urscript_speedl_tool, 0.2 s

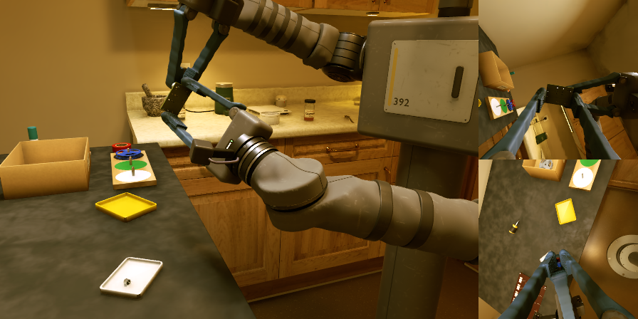R -98 62 621, -39 92 4, 64 24 73, 7. L -91 91 594, -66 -35 66, 52 -85 7, 48. Camera 345, 0 30 95, 100 -1 0

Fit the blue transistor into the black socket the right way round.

speedl(in_tool([0.004, -0.001, -0.001, 0.00, 0.00, 0.00]), a=5) # right
rq_move(249) # right
speedl(in_tool([0.000, 0.000, 0.000, 0.00, 0.00, 0.00]), a=5) # left
rq_move(174) # left
